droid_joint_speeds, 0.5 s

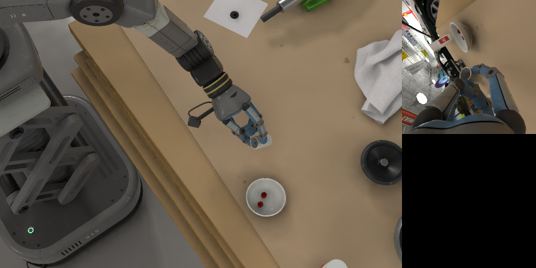R joints 33 77 73 -110 48 40, 409 -439 859, 8 -89 -46, 93 24 -29, 0, tips 0 23 80, 17 0 125, 0 -5 96, -17 0 125. Torso joints 286. Camera 55 -747 2084, 20 29 -93, 82 -58 0

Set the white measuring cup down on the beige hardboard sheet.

[-0.37, -0.03, 0.12, 0.30, 0.18, -1.57, 1.00, 0.000, 0.000, 0.000, 0.000, 0.000, 0.000, 0.000, 0.000, 0.000, 0.000, 0.000, 0.000, 0.000]
